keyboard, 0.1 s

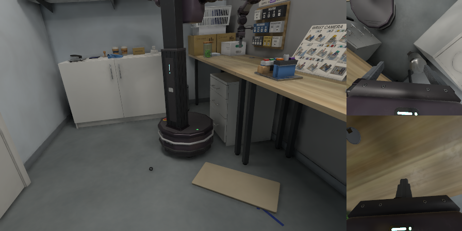R 595 147 1858, -1 100 0, -13 0 -99, 0. L 19 53 2247, 0 100 0, -75 0 66, 110. Base. Camera 1027, -2 39 92, 100 6 0

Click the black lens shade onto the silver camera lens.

B -5 2 -0.7
